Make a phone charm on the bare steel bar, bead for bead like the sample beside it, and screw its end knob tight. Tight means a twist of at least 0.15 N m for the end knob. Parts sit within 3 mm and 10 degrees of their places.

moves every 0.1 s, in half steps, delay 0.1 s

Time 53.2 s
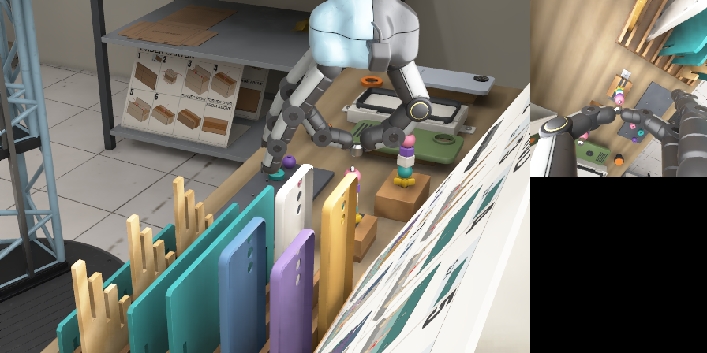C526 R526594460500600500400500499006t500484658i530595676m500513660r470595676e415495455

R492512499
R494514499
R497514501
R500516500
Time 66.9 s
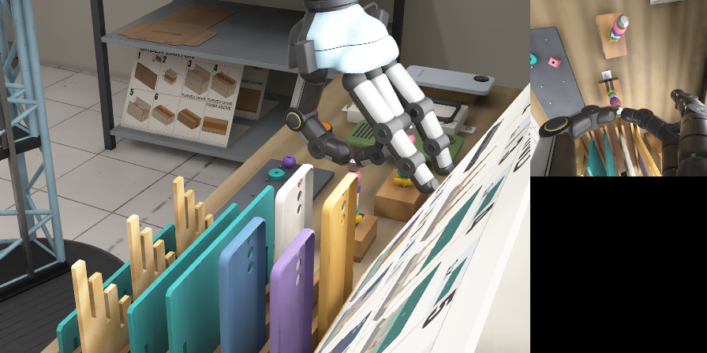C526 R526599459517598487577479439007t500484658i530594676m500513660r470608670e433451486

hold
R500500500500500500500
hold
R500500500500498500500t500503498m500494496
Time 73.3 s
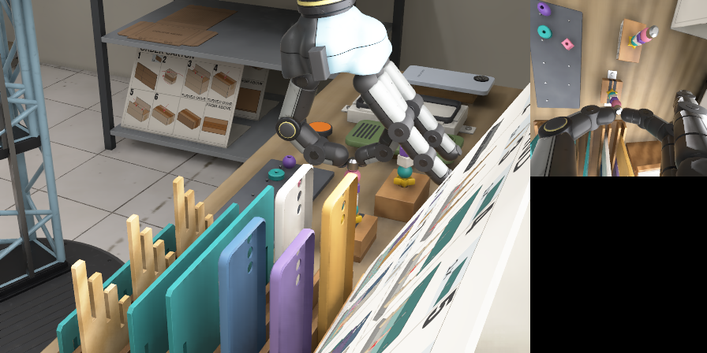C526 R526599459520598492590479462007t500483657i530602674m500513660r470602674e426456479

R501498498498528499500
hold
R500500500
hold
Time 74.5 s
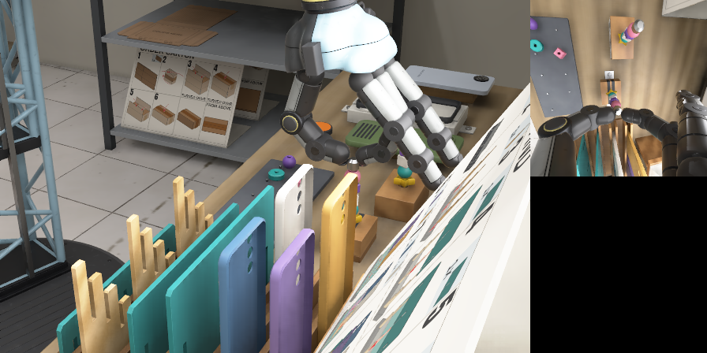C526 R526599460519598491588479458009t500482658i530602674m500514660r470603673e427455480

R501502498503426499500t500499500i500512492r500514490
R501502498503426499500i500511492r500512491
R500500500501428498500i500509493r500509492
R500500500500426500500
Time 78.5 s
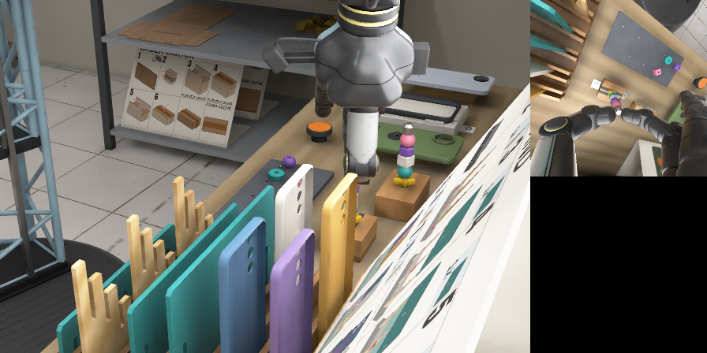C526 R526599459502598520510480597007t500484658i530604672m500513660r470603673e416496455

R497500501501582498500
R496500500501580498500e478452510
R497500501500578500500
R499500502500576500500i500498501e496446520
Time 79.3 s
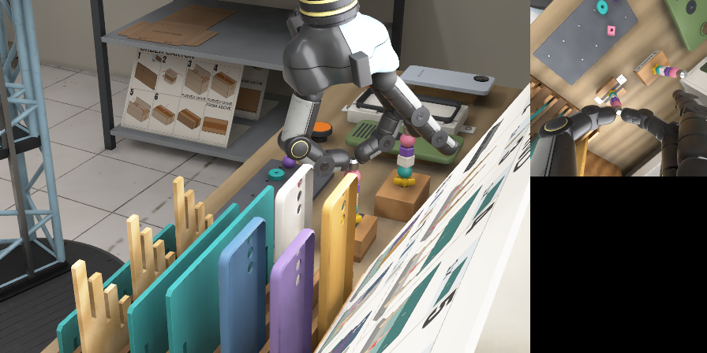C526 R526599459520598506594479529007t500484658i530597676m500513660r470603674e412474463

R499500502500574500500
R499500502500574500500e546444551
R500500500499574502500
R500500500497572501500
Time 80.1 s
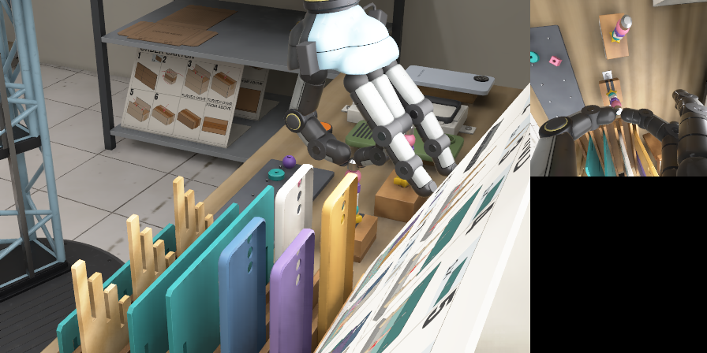C526 R526599459517598488578479441007t500484658i530597676m500513660r470603674e430454482

hold
hold
hold
R500500500498498499500t500503498m500494497r500502499
R500498500500494500500t500499500m500499500r500501500
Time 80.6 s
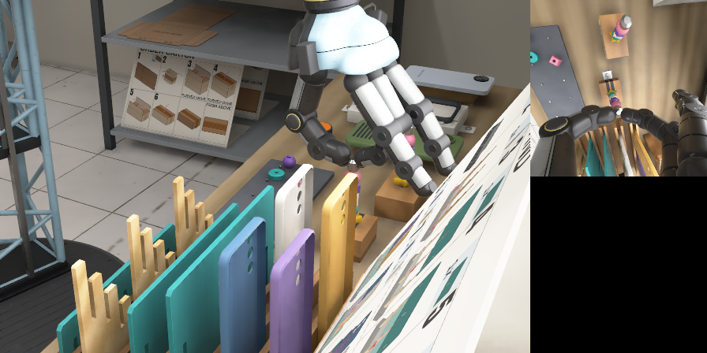C526 R526599459517598488578479441007t500484658i530597676m500513660r470603674e430454482

R500498500500486500500m500501500
R498500499500476500500t500499500
R498500499500456500500t500498500m500502500r500499501
R499500497500436500500t500497500i500509495m500504500r500507496
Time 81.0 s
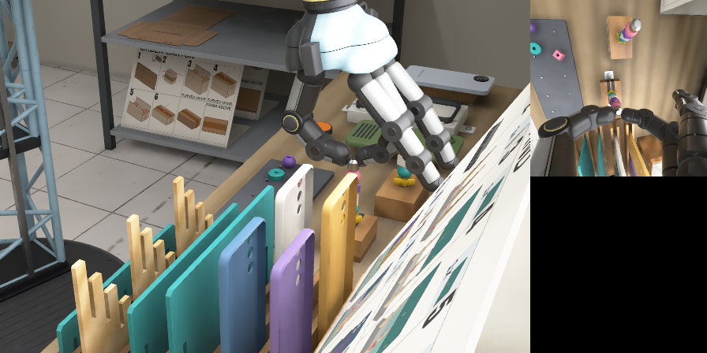C526 R526599460518598490586479454008t500483658i530597676m500514660r470603673e428455481

R499502497501428498500t500498500i500516491m500503500r500511492
R499500497503428499500i500516490r500512492e443562440
R500500500503428499500i500513491
R501502498501428498500r500515488
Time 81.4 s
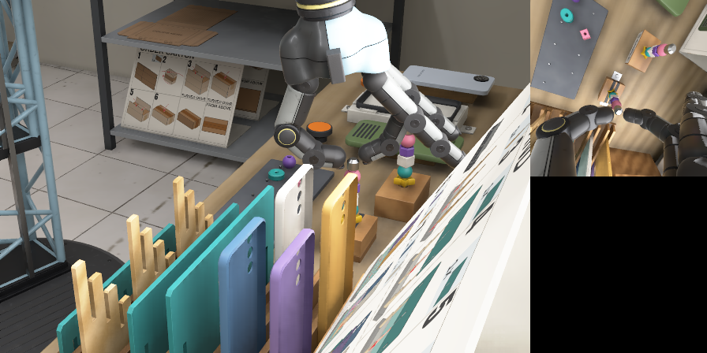C526 R526599459521598501598479504013t500481658i530613667m500517660r470611669e418464470

R501502498500428500500i500507494r500511491e469566456
R500502500500428500500i500505496r500509493
R501502498502426501500i500505496
R502500501502424501500r500504496
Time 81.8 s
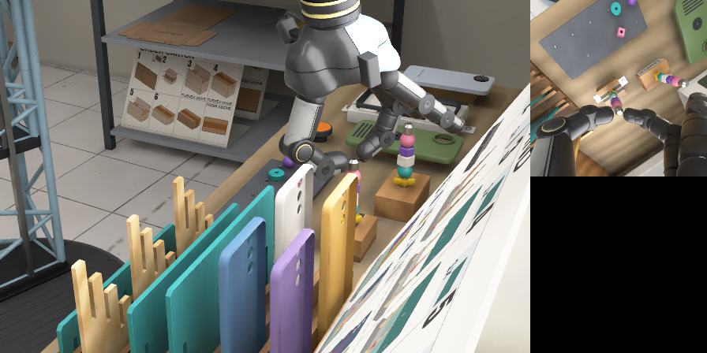C526 R525599459518598511582479554013t500480658i530617663m500517660r470622660e411478460

R502500501500424500500i500505496e503560479
R503500499501422498500i500504496
R503502499500420500500
R502500501500420500500i500504496
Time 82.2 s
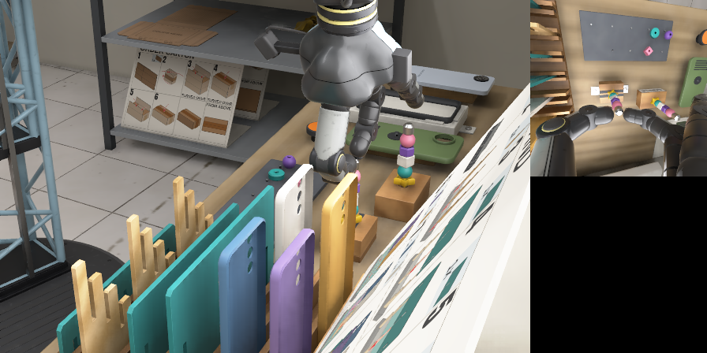C526 R525599459509598519538479590014t500480658i530621660m500517660r470624657e411491456

R501500503500418500500e532538497
R502500501500418500500
R502502501499416502500e538530503
R503502503499414502500
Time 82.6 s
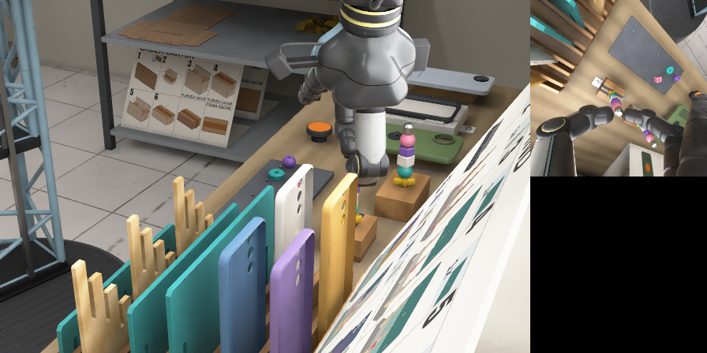C526 R525599459496598521479479595014t500480658i530621660m500517660r470625657e416499455

R504500502500412500500
R503500503500412500500i500505496e535514509
R501500503498410499500
R501500503498408499500i500503498e525502509
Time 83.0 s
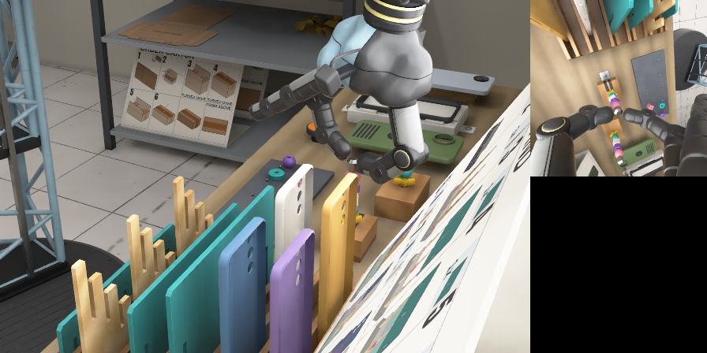C526 R525599459484598514424479562014t500480658i530624658m500517660r470625657e424503456

R500498504498406499500
R501500503499430502500e515504505
R502500501499468502500
hold
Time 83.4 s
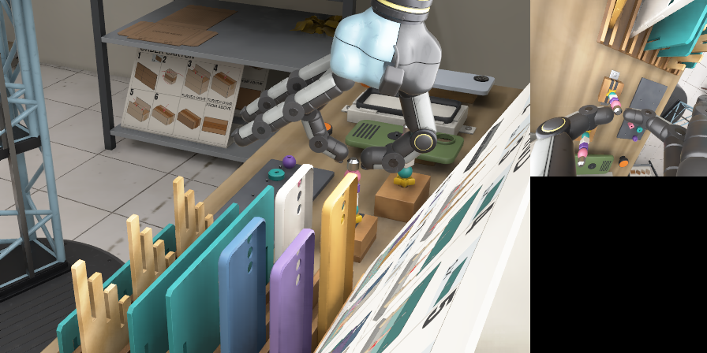C526 R525599460479598503403479511014t500480658i530624658m500517660r470625657e427503458

R499500502
hold
hold
R500500500500502500500t500502500i500501499m500498500
R500500500500504500500t500505500m500495500
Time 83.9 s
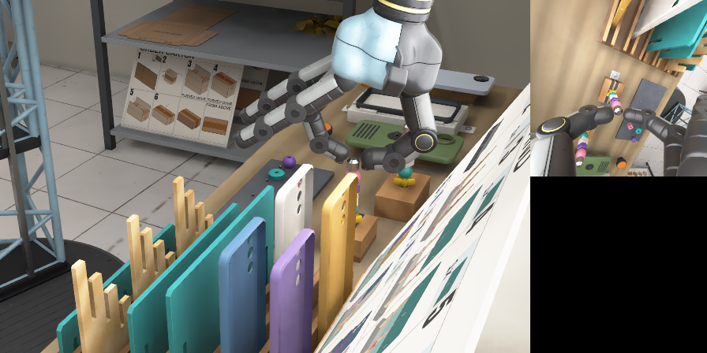C526 R525599460479598502403479510014t500480658i530624658m500517660r470625657e428504458

R498500499500508500500m500495500
R498500499500518500500t500504500m500495500
R499500497500546500500t500500499m500498498
R501500498498576499500t500502498i500499500m500494496r500496504e489500495
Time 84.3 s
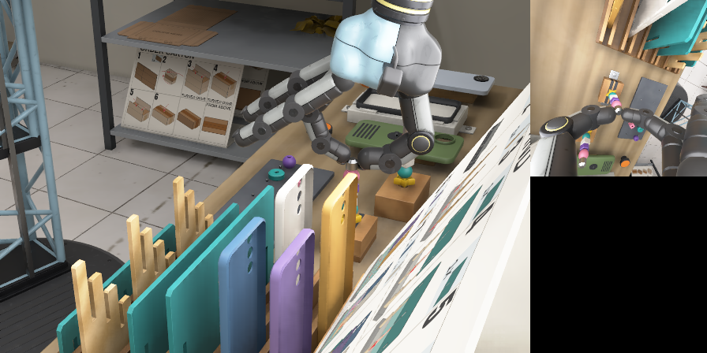C526 R525599460479598504404479517007t500484658i530623659m500514661r470625657e428503458

R499500497500590500500i500497502r500494505
R499500497500592500500t500504498i500497503m500494497r500493506e475498491
R499500497500592500500i500499501m500493497r500494505
R498500499500590500500i500499500r500492506
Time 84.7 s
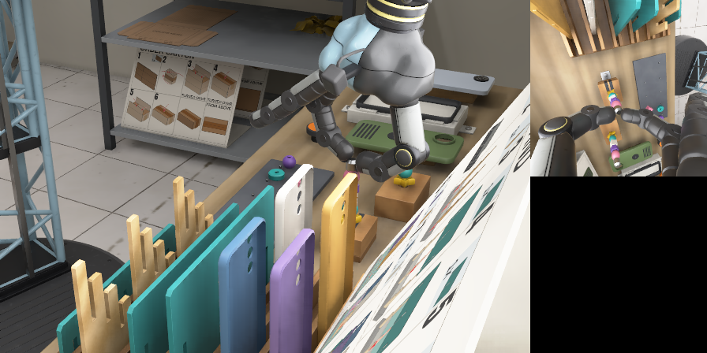C526 R525599459485598514432479570007t500483658i530617664m500513660r470619662e424503456

R497500497500588500500t500505497i500497502m500492496e462484492
R497500497500586500500i500496503m500491495r500494504
R498500499501584498500t500506497i500492505m500490495r500494504
R497500501501584498500i500492505r500493504e464470497
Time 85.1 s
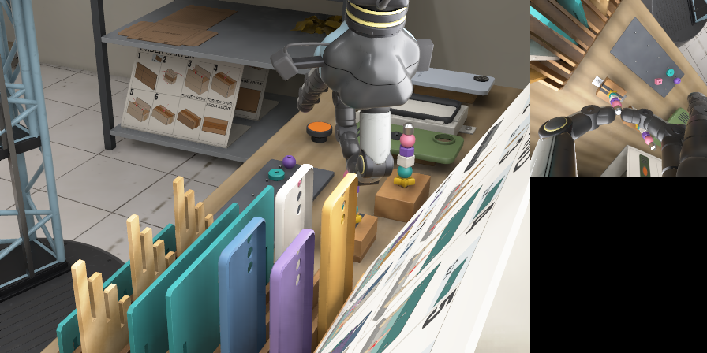C526 R526599459497598520490480597007t500483658i530615665m500513660r470612667e417498455

R496500500500582500500t500507496i500493504m500489494r500493504
R496500498500582500500t500508496i500492505m500488494r500494504
R497500501500578500500i500492505r500493504e480454511
R497500501501576498500
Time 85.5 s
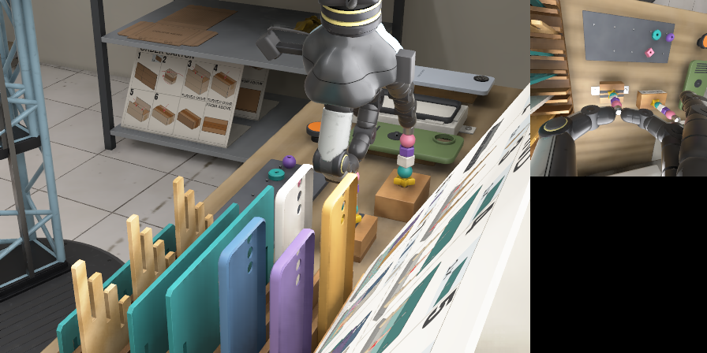C526 R525599459510598518549480585007t500483658i530605671m500513660r470604672e412490456

R497500501501574498500
R499500502498574499500e505442524
R499500502498574499500i500499500r500498501
R499500502500572500500
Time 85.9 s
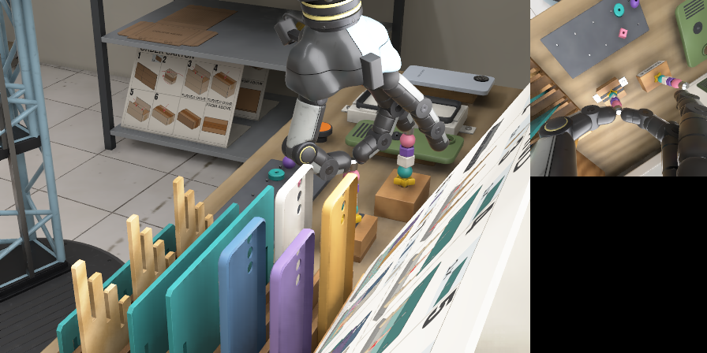C526 R526599459518598510587479545007t500484658i530599675m500513660r470599675e411478460

R499500502500572500500i500498500r500498501
R500500500500572500500i500497501e538440547
R499500502499572502500
R500500500499574502500e553448554
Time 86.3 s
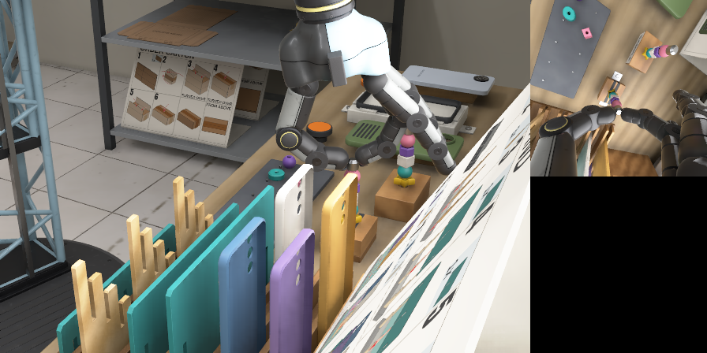C526 R526599459521598499598479493007t500484658i530597675m500513661r470597676e417465469

R501500503497574501500
R502500501498558499500
R502498501500530500500
hold
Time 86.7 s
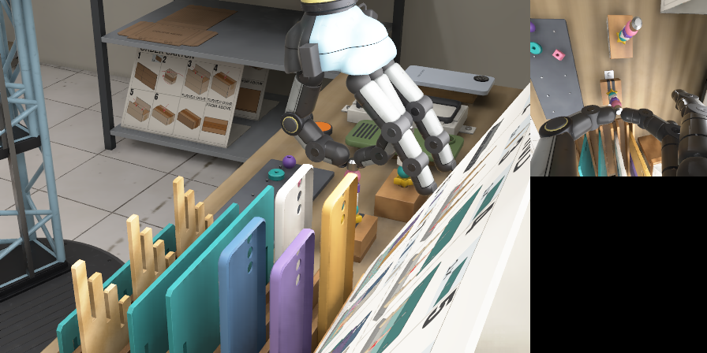C526 R526599459518598489582479446007t500484658i530596676m500513661r470597676e429455481

hold
hold
R500500500
hold
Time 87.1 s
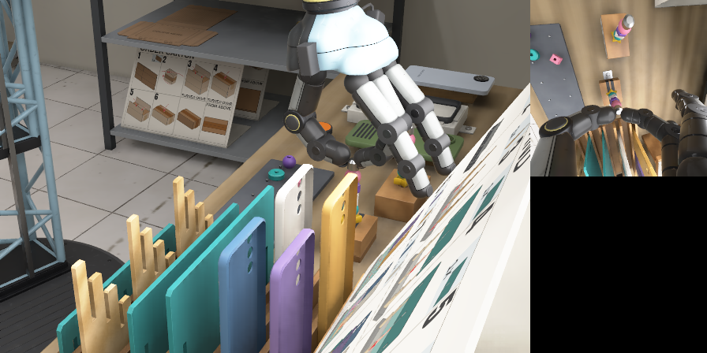C526 R526599459517598488580479443006t500484658i530596676m500513661r470597676e429455481

Rt500505497i500499500m500491496
R500500500500498500500t500502499m500497499
R500498500500494500500t500499500i500501500m500501500
R500498500500484500500i500501500
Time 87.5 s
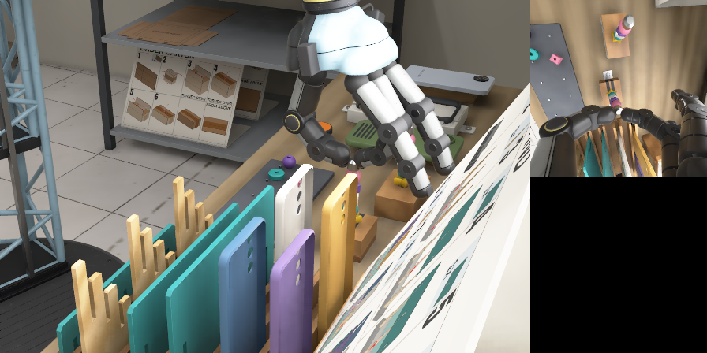C526 R526599459517598488580479444007t500483658i530595676m500513661r470597676e429455481

R500500500500472500500t500498500m500502500e476516476
R498502499500452500500t500498500i500505498m500503500r500505497
R498502499500436500500t500497500i500513493m500504500r500513493
R499500497501430498500t500498500i500517490r500516490e446554444
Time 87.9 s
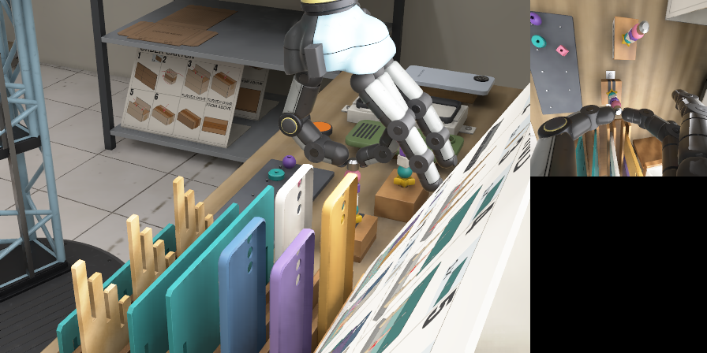C526 R526599459519598492591480463010t500482658i530597675m500515661r470597675e424458477

R501500498501428498500i500516490m500501500r500516489
R498502499503428499500i500514490m500500499r500514490
R500500500503428499500i500510492r500511492e464568453
R500502500500428500500i500507494r500507495
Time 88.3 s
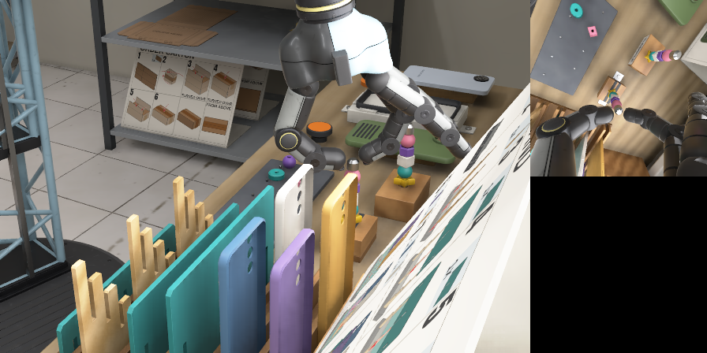C526 R525599459521598503597479514014t500480658i530617664m500518661r470617663e414470466

R501502498500426500500e482566466
R502500501502426501500r500501499
R501502498502424501500i500501499r500502498
R503500499501424498500i500501499e506556481
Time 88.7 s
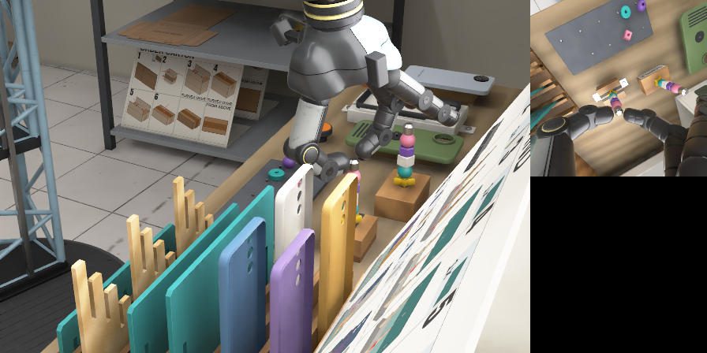C526 R525599459516598513575479563014t500480658i530624658m500517660r470623659e410483458

R502502501501422498500
R501502498500420500500e522550490
R502502501499420502500
R504500502500418500500
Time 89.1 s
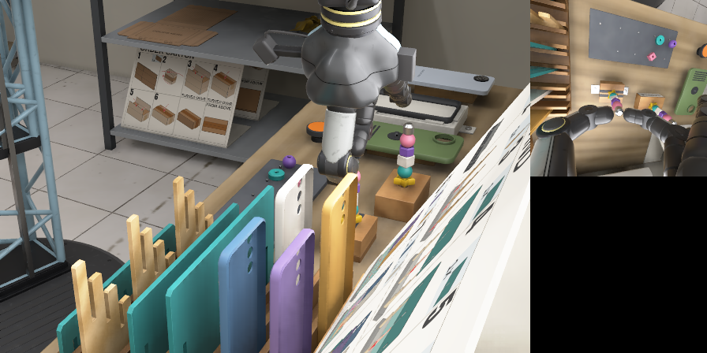C526 R525599459506598520527479594014t500480658i530624657m500517660r470623659e412495455

R504500502500414500500e538530503
R502500501500412500500
R503500503499410502500e538520508
R503500503497410501500
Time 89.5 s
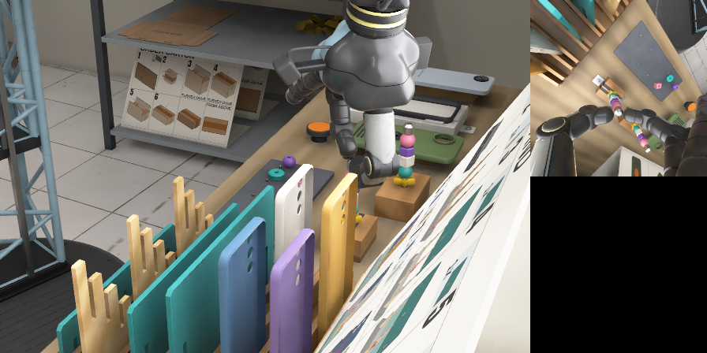C526 R525599459493598520465479591014t500480658i530625657m500517660r470623659e419501455

R503502503498410499500e531508509
R501500503500410500500
R500498504500408500500e523504508
R500500504498412499500
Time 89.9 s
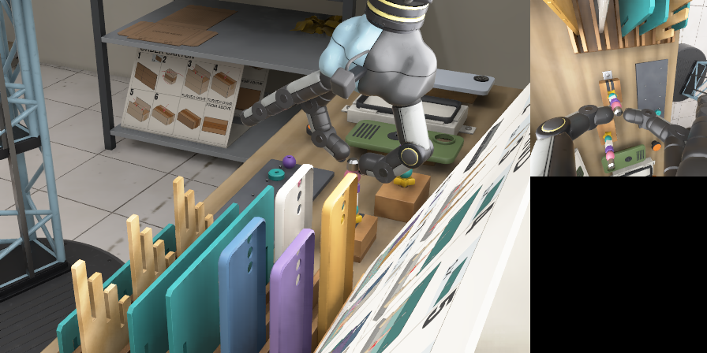C526 R525599459483598511415479549014t500480658i530625657m500517660r470623659e425504457

R499500502497446501500
R500498500499482502500
hold
R500502500500500500500
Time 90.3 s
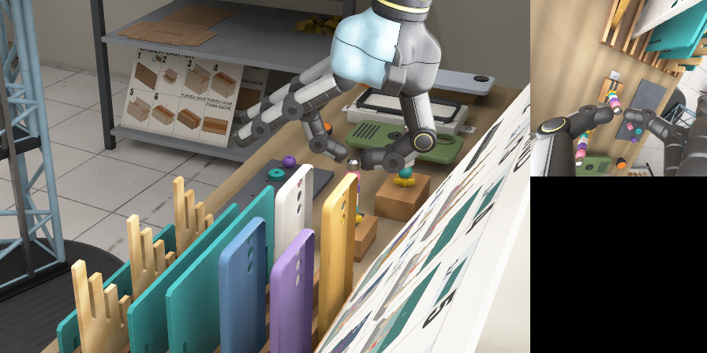C526 R525599459479598502403479510014t500480658i530625657m500517660r470623659e428503458

R499500502
Rt500502500m500498500r500502498
R500498500500504500500t500505500m500495500
R500500500500506500500e499508497
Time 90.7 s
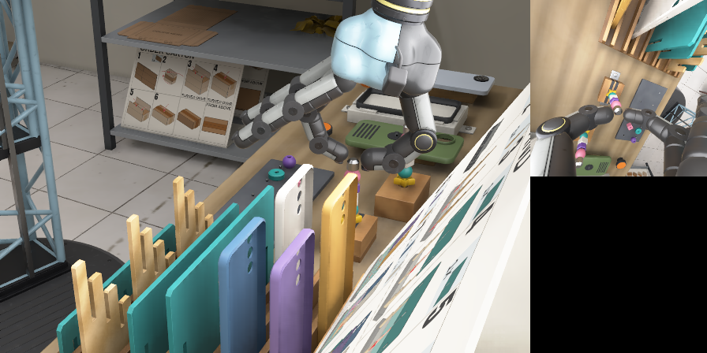C526 R525599460479598502403479510013t500480658i530625657m500517660r470623659e428503458

R500500500500508500500t500505500m500495500
R500500500500518500500t500499500m500499500
R500500500500548500500t500501498i500498502m500495497r500501499
R499502497500578500500t500504496i500493506m500491494r500498502e487502494
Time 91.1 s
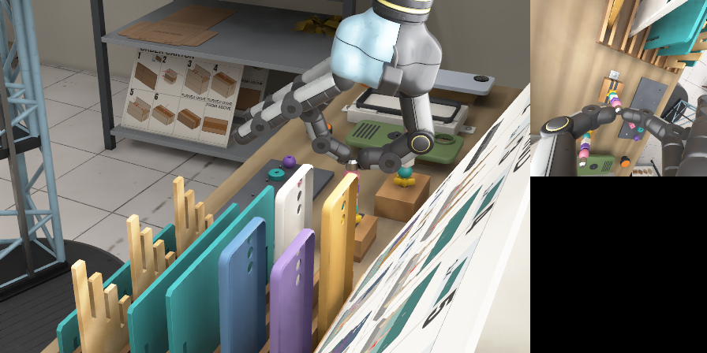C526 R525599460480598504404479518007t500484659i530625657m500514661r470622660e428504458

R498500495500592500500t500506496m500489493r500494505
R497500497500592500500i500492506m500489494r500492506e474498491
R499500497500590500500t500507496i500492506r500491506
R498500499500590500500i500492506m500488494r500493505e469490491
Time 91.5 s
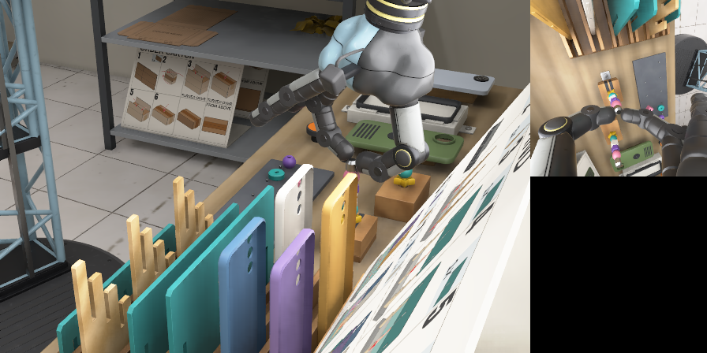C526 R525599459486598515433479571007t500483658i530617663m500513660r470616664e424503456

R498500499500588500500i500492505r500492505
R496500498500586500500i500492505r500492505
R496500498501584498500i500492505e463476495
R498500499501584498500i500492505r500495503
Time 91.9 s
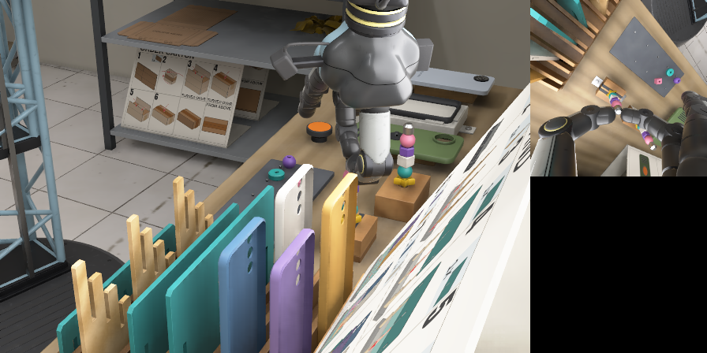C526 R526599459497598520491480597007t500483658i530607670m500513660r470606671e417498455

R498500499501582498500e469466502
R497500501500580500500
R497500501500578500500e481456509
R497500501500576500500
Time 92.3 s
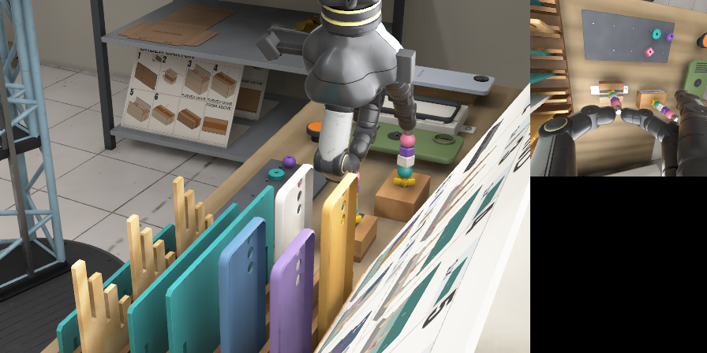C526 R526599459510598518549480585007t500483658i530600675m500513660r470601674e411491456

R497500501500574500500
R497500501500574500500e503444523
R497500501498572499500
R499500502498572499500
